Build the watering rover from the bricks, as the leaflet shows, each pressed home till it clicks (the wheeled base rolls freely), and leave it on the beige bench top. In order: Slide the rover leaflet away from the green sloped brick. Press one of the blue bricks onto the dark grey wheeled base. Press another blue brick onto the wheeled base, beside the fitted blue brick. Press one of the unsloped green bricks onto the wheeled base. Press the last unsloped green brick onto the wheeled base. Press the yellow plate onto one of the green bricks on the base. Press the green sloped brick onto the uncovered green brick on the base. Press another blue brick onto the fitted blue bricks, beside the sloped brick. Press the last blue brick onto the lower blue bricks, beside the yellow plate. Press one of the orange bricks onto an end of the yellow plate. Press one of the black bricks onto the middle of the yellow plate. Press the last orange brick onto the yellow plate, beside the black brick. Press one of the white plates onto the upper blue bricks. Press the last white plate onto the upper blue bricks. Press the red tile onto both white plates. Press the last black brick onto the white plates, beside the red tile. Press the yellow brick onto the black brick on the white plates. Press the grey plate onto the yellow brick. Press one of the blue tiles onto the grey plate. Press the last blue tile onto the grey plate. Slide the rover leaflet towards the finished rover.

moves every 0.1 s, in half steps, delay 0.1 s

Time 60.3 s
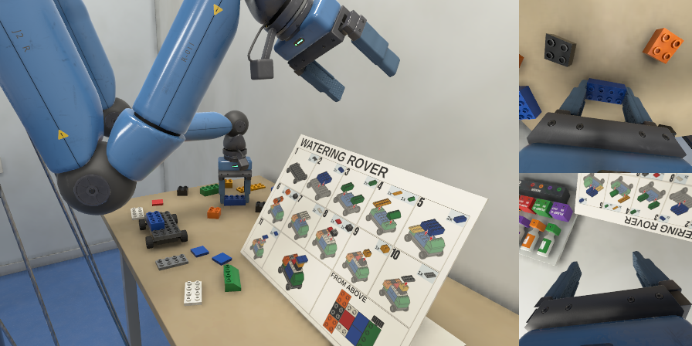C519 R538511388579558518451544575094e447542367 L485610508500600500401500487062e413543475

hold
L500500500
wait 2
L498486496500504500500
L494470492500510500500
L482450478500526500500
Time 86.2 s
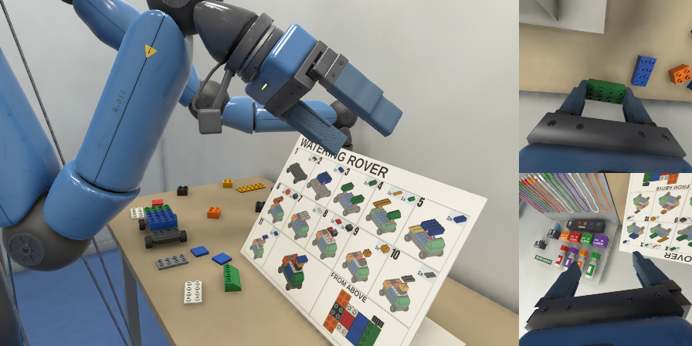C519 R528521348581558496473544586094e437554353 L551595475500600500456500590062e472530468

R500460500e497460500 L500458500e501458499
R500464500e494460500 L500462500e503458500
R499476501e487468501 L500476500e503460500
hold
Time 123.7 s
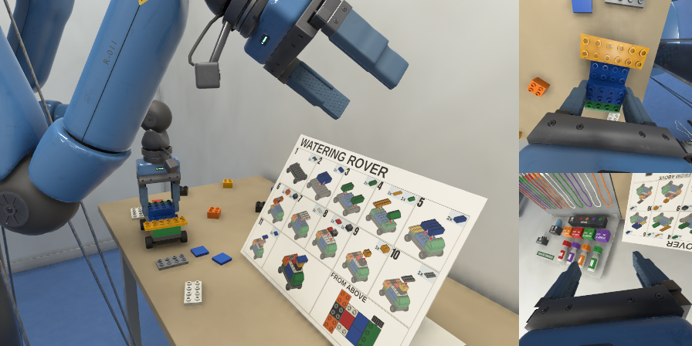C519 R528511348581558496473544586094e435543353 L442598460500600500408500460062e363536463

L499500501500500500510
L499498501
hold
hold
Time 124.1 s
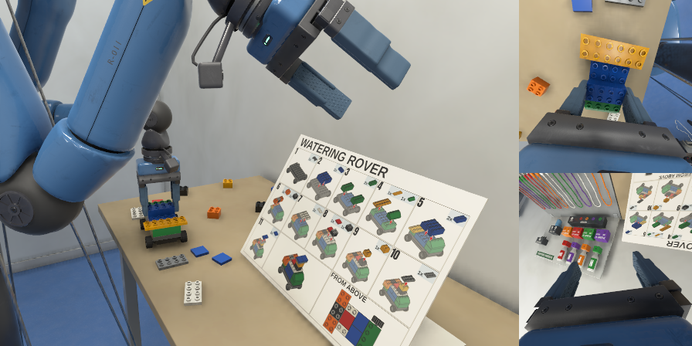C519 R529511349581558496473544586094e435543353 L442598460500600500408500460062e362536463

hold
hold
L501498501
L501486501
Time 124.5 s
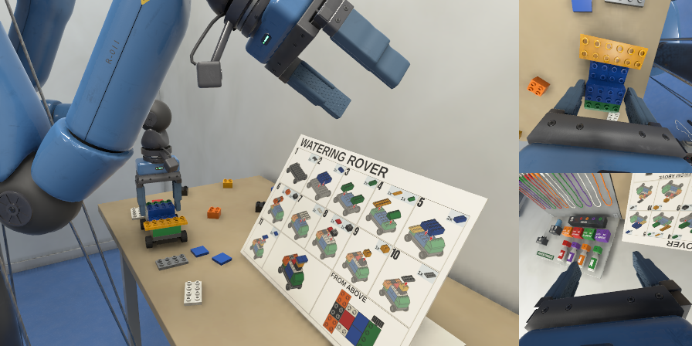C519 R528511348581558496473544586094e435543353 L442597460500600500408500460072e362536463

L501474501500500500507
L511468509500506500500
L523466519501514501500
L540476534501524501500
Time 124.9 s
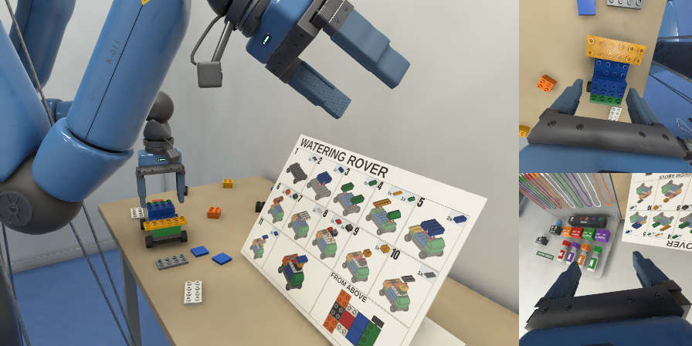C519 R528511348581558496473544586094e435543353 L444592462500600500407500463079e363536462

L558492550500536500500
L574500565500546500500
L585500574500552500500
L589500578500554500500
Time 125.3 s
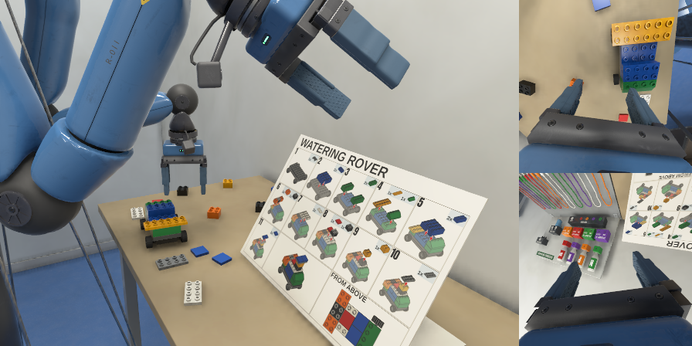C519 R528511348581558496473544586094e435543353 L458590474500600500400500492079e378542456

L591500580500556500500
L589498578501556499500
L589498578501556499500
L589500578501556499500
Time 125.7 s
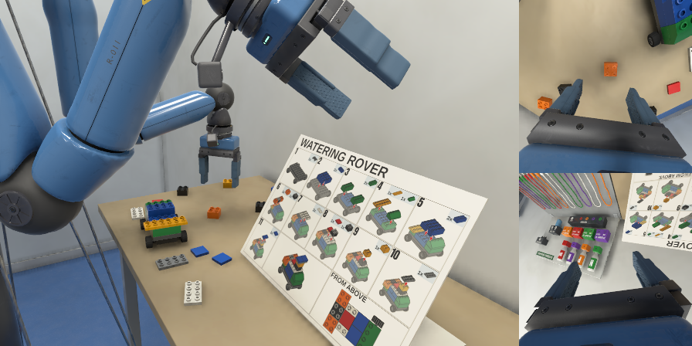C519 R528511348581558496473544586094e435543353 L478589492500600499406500534079e403547461

L589500578501556499500
L589500578501556499500
L591498577501554499500
L584500572501550499500
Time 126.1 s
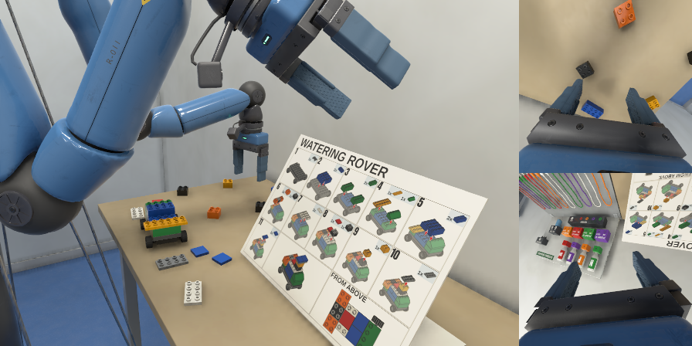C519 R528511348581558496473544586094e435543353 L498590509500600499429501570079e425544472

L574502565501546499500
L562514552501540499500
L548528540501530499500
L533540527501520499500
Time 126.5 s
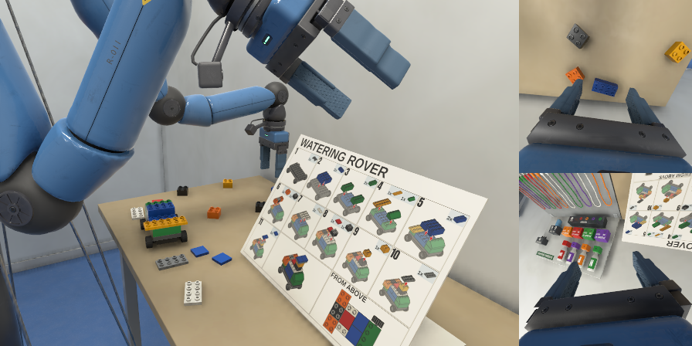C519 R528511348581558496473544586094e435543353 L514592523500600499456501590079e443536483

L521542516501514499500
L508534506
L501522501
L499510499500500500500
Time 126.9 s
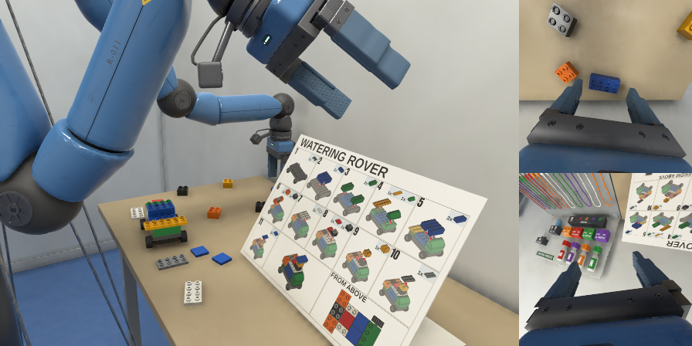C519 R528511348581558496473544586094e435543353 L518600526500600500464500593079e449532487

hold
hold
hold
L506516500
L508534500501502499500
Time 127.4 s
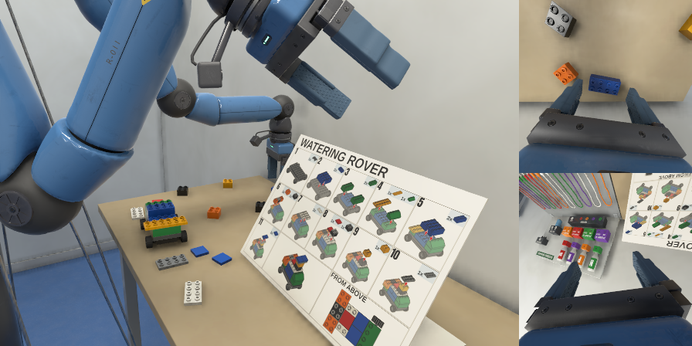C519 R528511348581558496473544586094e435543353 L518600526500600500464500593079e449532487

L507536499
L504532499500502500500
L500524500
L500514500
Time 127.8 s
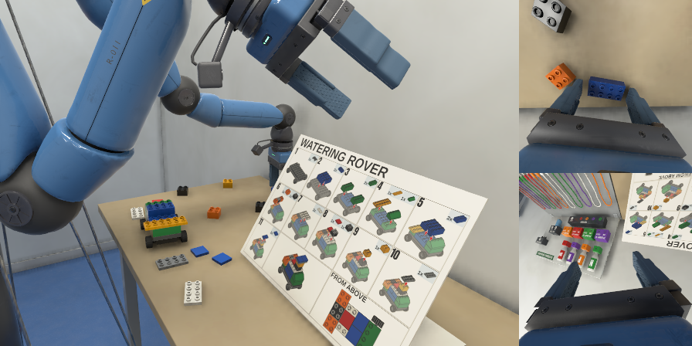C519 R528511348581558496473544586094e435543353 L519608526500600500465500594079e452530488

hold
L500500500
L500500500500500500460
L500500500500500500460
L500498500500500500460
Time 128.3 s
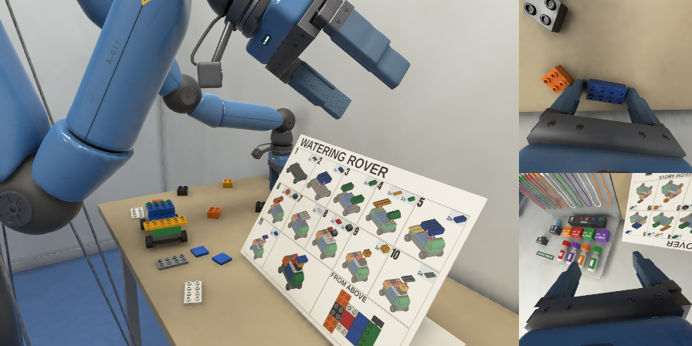C519 R528511348581558496473544586094e435543353 L519610526500600500465500594079e452529488

hold
L497500500500500500460
L497500500500500500490
L500500500500500500490
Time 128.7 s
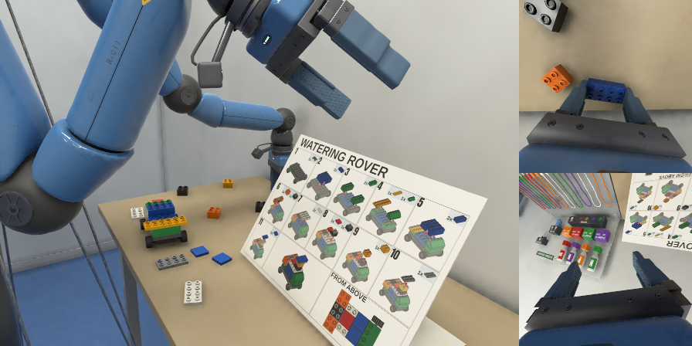C519 R528511348581558496473544586094e435543353 L519610526500600500465500594063e452529488

L500500500500500500490
hold
L500500500
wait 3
L497484497500502500500
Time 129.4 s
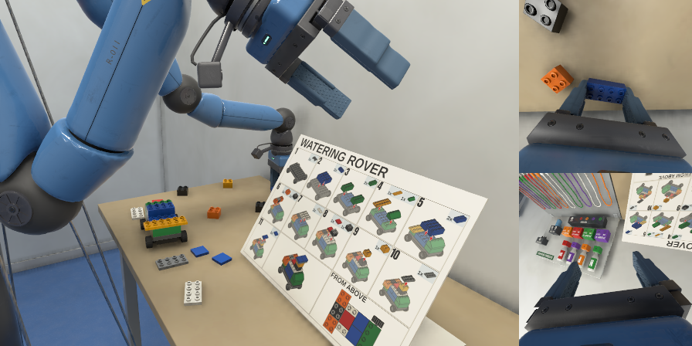C519 R528511348581558496473544586094e435543353 L519610526500600500465500594062e452529488

L492466491500504500500
L475442476500514500500
L459426459500524500500
L438426440500534500500
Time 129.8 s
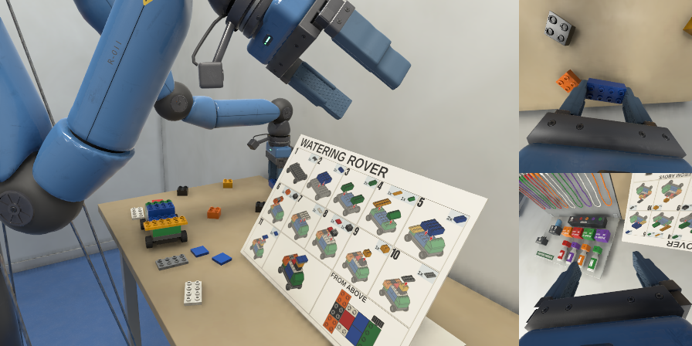C519 R529511349581558496473544586094e435543353 L516600523500600500473500596062e447533485

L422436422499544501500
L412456412499552501500
L410478409499554501500
L408492408500556503500
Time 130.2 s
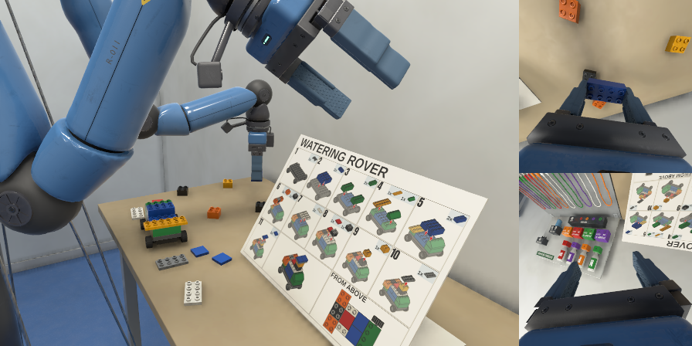C519 R528511348581558496473544586094e435543353 L498588505501600500507500600062e429543473

L408498408500556503500
L406502408500556500500
L406502408499556501500
L407502406499554501500
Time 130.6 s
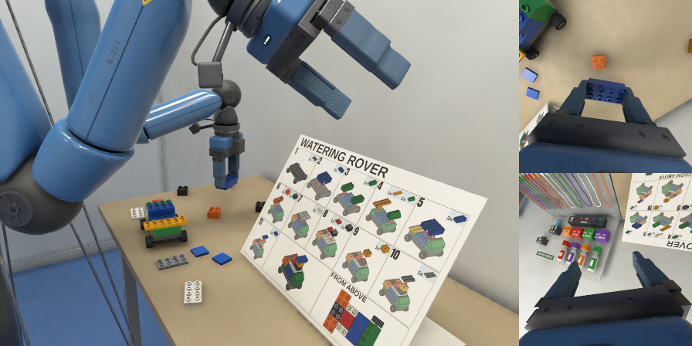C519 R528511348581558496473544586094e435543353 L478588485501600501547499588062e406547462

L408502408499554501500
L410502412499554501500
L417500416499550501500
L429500430499542501500
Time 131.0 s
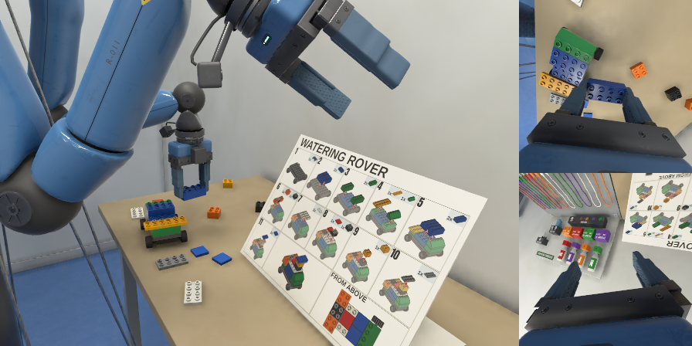C519 R528511348581558496473544586094e435543353 L458588465500600501578499562062e382544460

L443502444497534500500
L459504459497526500500
L474504472500518500500
L486506485500508500500
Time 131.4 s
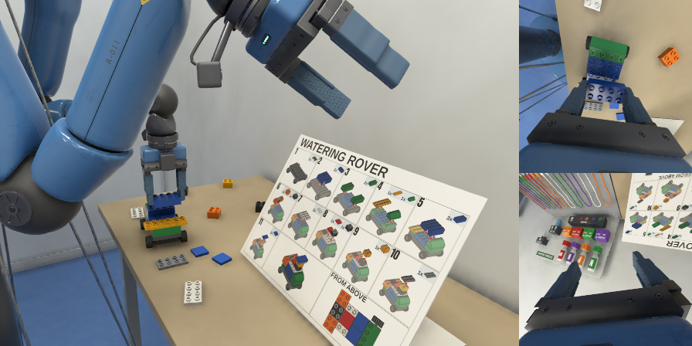C519 R528511348581558496473544586094e435543353 L447588454500600500591500542062e369539468

L496510496
L499508499
L500504500
hold
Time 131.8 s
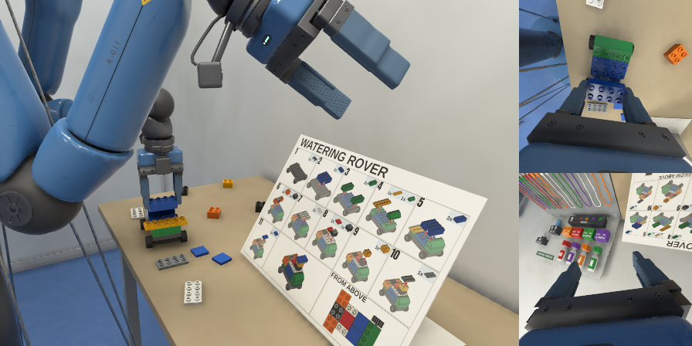C519 R528511348581558496473544586094e435543353 L446590453500600500592500540062e368538471

hold
L500502500
L499508501500502500500
L499516501
L500520500
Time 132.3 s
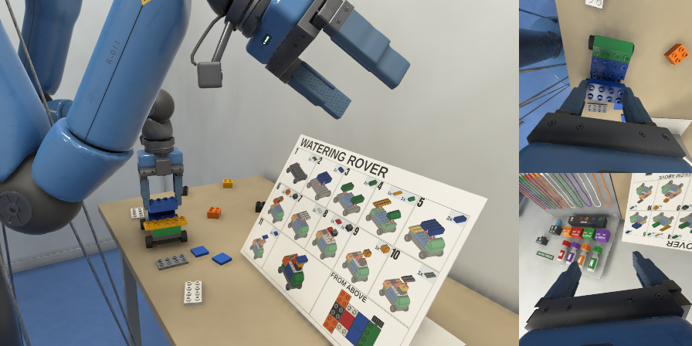C519 R528511348581558496473544586094e435543353 L445591453500600500592500539062e367538470

L499516501
L497512503
L499510501
L500510500
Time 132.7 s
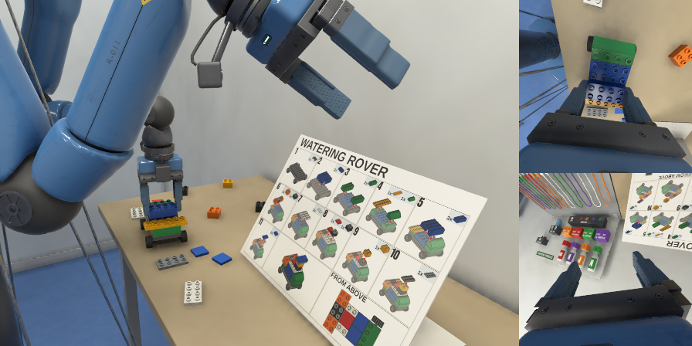C519 R528511348581558496473544586094e435543353 L445594453500600500592500539062e367538470

L500508500
L500506500
hold
hold
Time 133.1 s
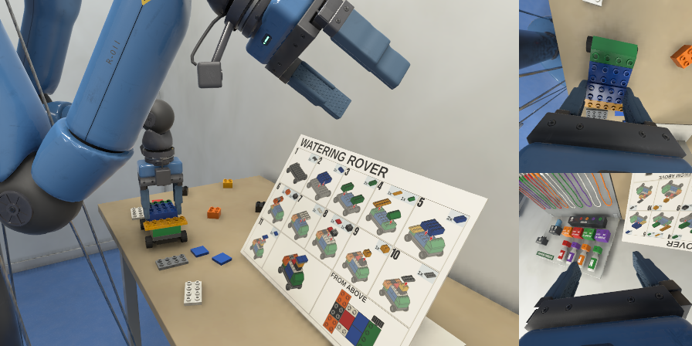C519 R528511348581558496473544586094e435543353 L445596453500600500592500539062e367538470

L500506500
L500512500
L500518500
L499522501
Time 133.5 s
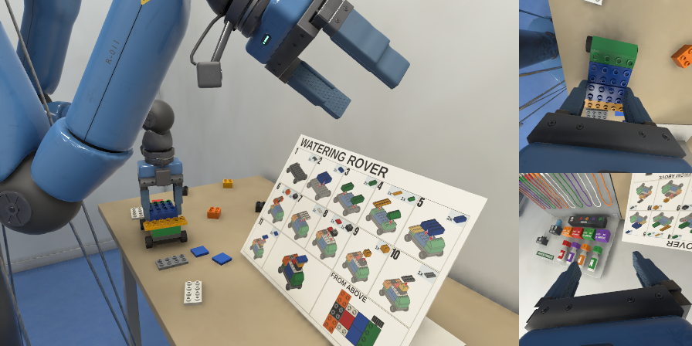C519 R528511348581558496473544586094e435542353 L445596453501600500592499539062e367538470

L500522503
L500522503
L500522503
hold
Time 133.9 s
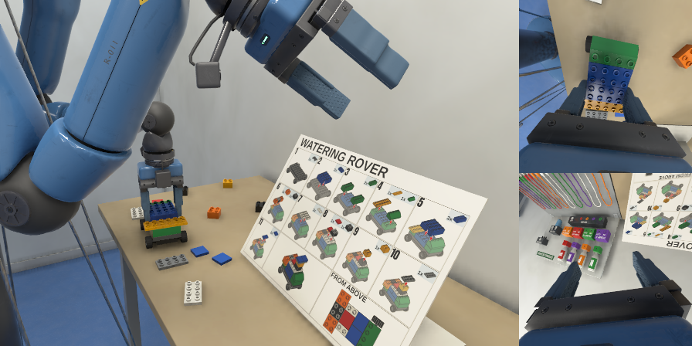C519 R528511348581558496473544586094e435542353 L445597453501600500592499539063e367538470

hold
hold
hold
L499510501
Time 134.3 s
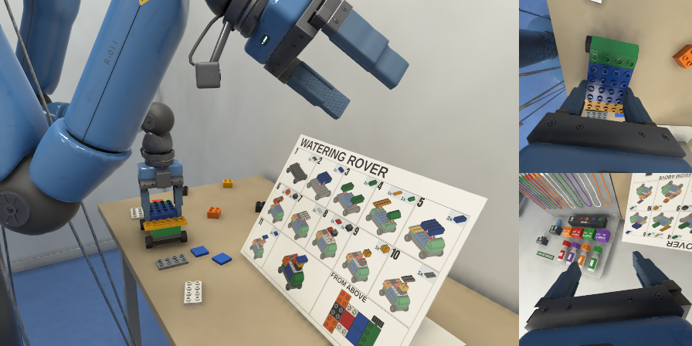C519 R528511348581558496473544586094e435543353 L445598453501600500592499539062e367538470

L499500501501500501510
L499498501
L499498501
L499498501500500500500
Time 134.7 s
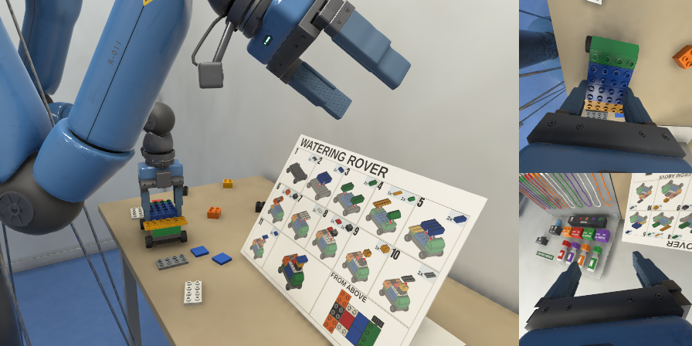C519 R529511349581558496473544586094e435543353 L445597453500600500592500539062e367538470

hold
hold
L500498500
L503486500
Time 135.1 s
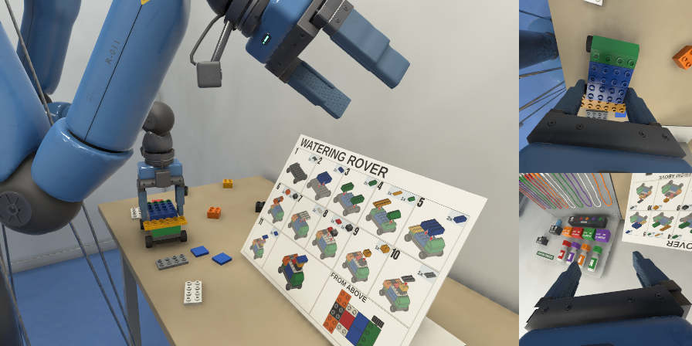C519 R528511348581558496473544586094e435543353 L445597453500600500592500539072e367538470

L504472502500500500475
L514464509500496500500
L528466521500492500500
L551480534500486500500
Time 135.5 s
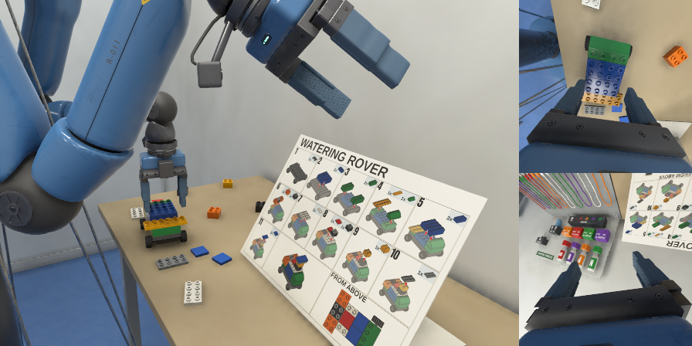C519 R528511348581558496473544586094e435543353 L447591455500600500591500541072e368538469

L572494548500480500500
L588498560500476500500
L600500569501472501500
L604500570501472501500
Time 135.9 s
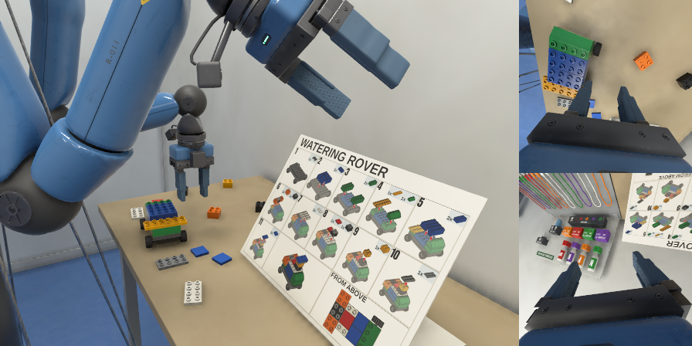C519 R528511348581558496473544586094e435543353 L464589466500600499583500555047e383544461

L604500570501472499500
L604500570501470499500
L604500570501470499500
L604498570501472499500
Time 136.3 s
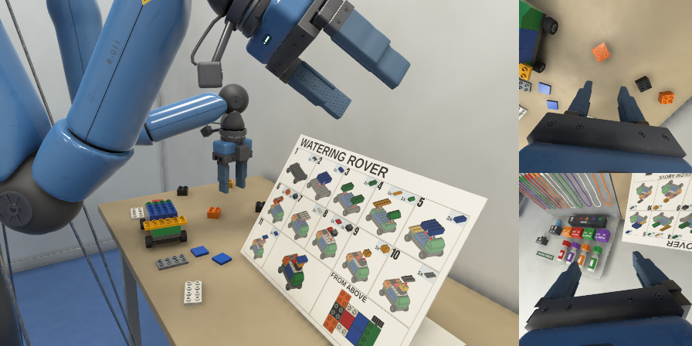C519 R528511348581558496473544586094e435543353 L488589482500600499569501573047e409547463

L604498570501472499500
L600500566501472499500
L591502560501474499500
L577512551500480500500
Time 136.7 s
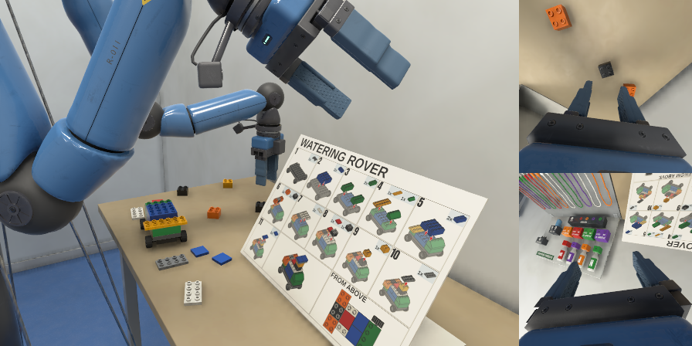C519 R528511348581558496473544586094e435543353 L510589498500600500551500586047e433542471

L561524539500484500500
L542538527501488499500
L526546516501492499500
L514538506
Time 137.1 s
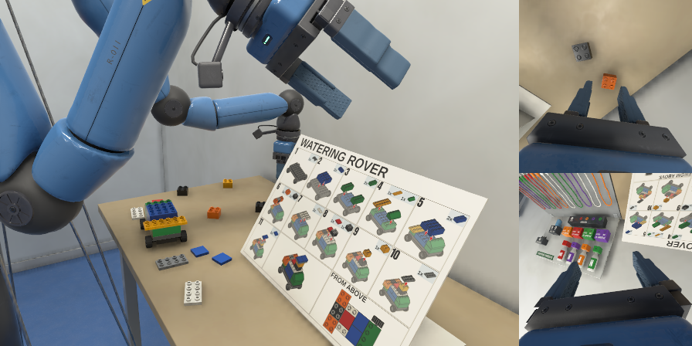C519 R528511348581558496473544586094e435543353 L522596506499600500541501591047e447535478

L503522500
L499510499
hold
hold
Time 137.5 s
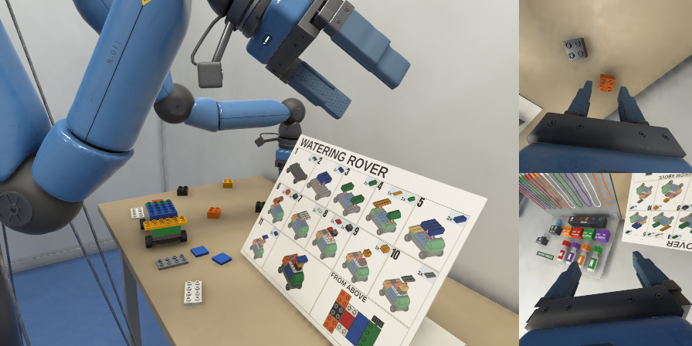C519 R528511348581558496473544586094e435543353 L523600507500600500541500591047e449534478

L501522499
L503540500501502499500
L503532500
L500514500
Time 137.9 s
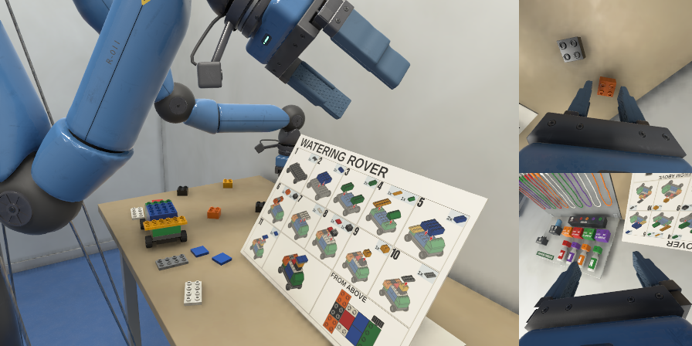C519 R528511348581558496473544586094e435543353 L524606507500600500541500591047e450533479

L500504500
hold
hold
L500498500500500500460
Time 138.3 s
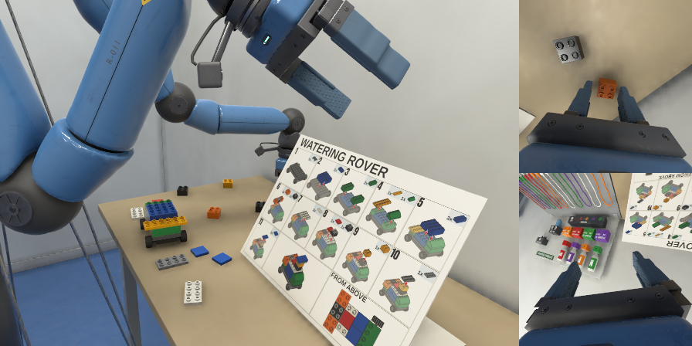C519 R528511348581558496473544586094e435543353 L524607507500600500541499591047e450533479

L500500500500500500460
L500500500500500500460
hold
L500498500500500500461
hold
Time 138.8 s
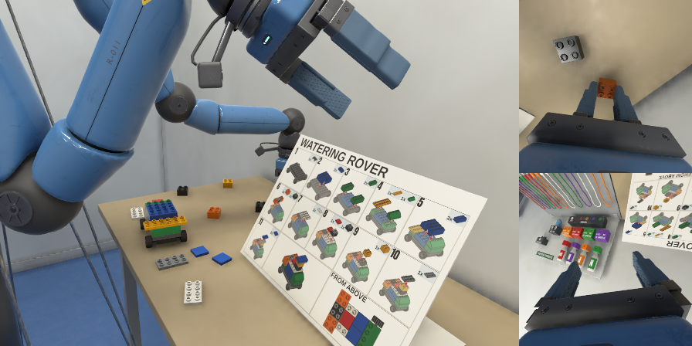C519 R528511348581558496473544586094e435543353 L524607507500600500541500591025e450533479

hold
hold
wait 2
L494484497
L488464492500496500500
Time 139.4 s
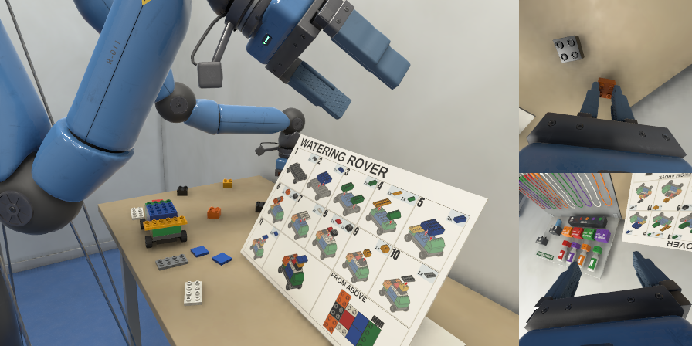C519 R528511348581558496473544586094e435543353 L524606507500600500541500591025e450533479

L473440476500490500500
L456422462500484500500
L431426444500478500500
L413438428499472501500
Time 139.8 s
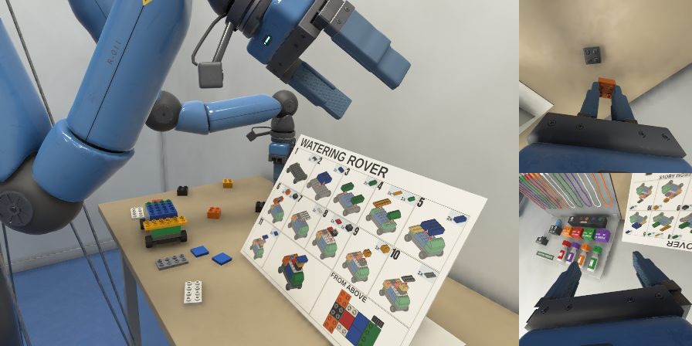C519 R529511348581558496473544586094e435543353 L516592500501600501533499595025e442538475

L404458420499468501500
L402478416499466501500
L404492415497464500500
L405500416499464499500
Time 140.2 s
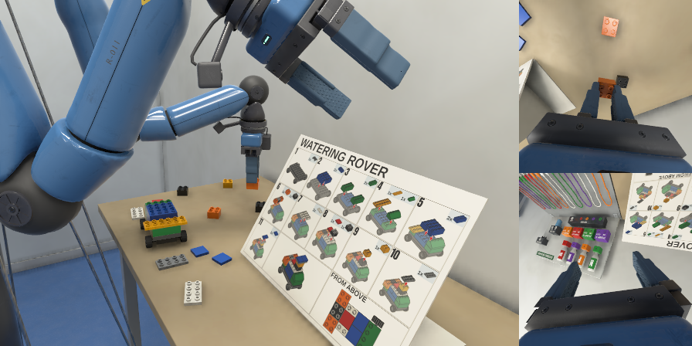C519 R528511348581558496473544586094e435543353 L495584483501600501508499600025e422545466

L402502416499466499500
L401502414497466500500
L402502419497466503500
L405502425498468504500
